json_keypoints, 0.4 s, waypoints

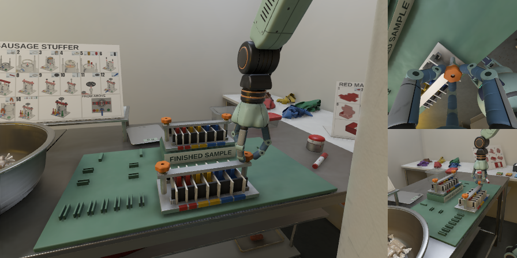R 329 -55 973, 0 0 -100, -100 -6 0, 31, tips 0 -23 146, 21 13 147, -20 12 147. Base. Camera -62 267 1225, 86 -36 -35, -38 -92 2
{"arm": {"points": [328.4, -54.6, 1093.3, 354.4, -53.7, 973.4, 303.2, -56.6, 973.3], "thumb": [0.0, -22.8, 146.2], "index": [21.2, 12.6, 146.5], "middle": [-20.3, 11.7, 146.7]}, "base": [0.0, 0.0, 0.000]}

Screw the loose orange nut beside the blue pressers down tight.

{"arm": {"points": [328.1, -55.0, 1093.3, 348.1, -34.6, 973.3, 309.2, -75.7, 973.2], "thumb": [0.0, -25.5, 146.2], "index": [23.5, 13.8, 146.6], "middle": [-23.1, 13.6, 146.6]}, "base": [0.1, 0.1, 0.000]}
